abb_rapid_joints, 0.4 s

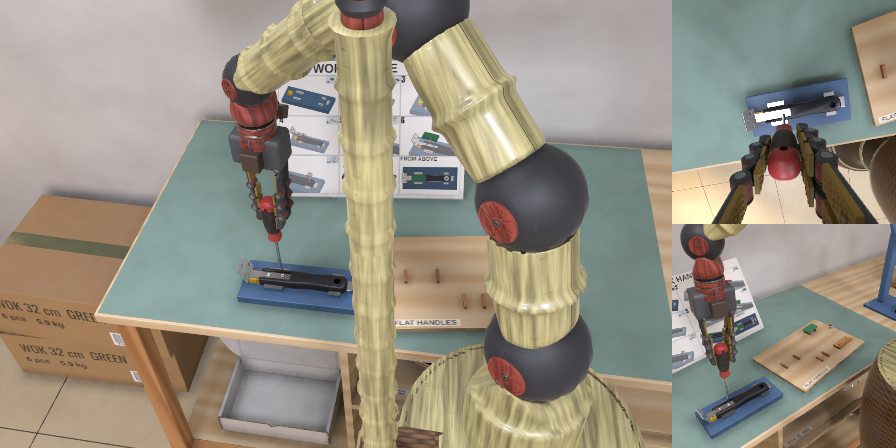R joints -51 11 26 93 0 50 -119, 387 434 216, 0 0 -100, -18 -98 0, 31. Torso joints 145. Camera -504 127 1080, 70 15 -70, 15 -99 -6
MoveAbsJ [-50.5,11.4,25.6,92.8,0.1,49.8,-119.2], vmax, fine, tool0;
g_MoveTo 30.8;
Set_torso [145.4];

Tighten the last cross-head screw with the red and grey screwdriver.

MoveAbsJ [-50.5,12.0,26.1,92.6,0.1,49.2,-134.9], vmax, fine, tool0;
g_MoveTo 0.0;
